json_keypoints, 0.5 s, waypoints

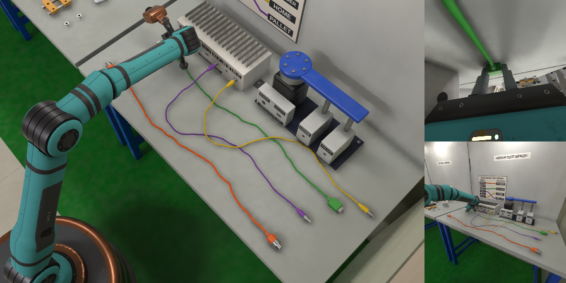R 881 395 17, -7 70 -71, -100 -9 0, 29. Camera 430 -598 1261, 25 39 -89, 80 -59 -3
{"arm": {"points": [888.6, 310.6, 102.2, 905.1, 397.4, 17.4, 856.3, 392.9, 17.4]}}

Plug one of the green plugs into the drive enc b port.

{"arm": {"points": [872.6, 296.6, 122.6, 889.5, 380.2, 37.6, 869.5, 381.9, 37.7]}}
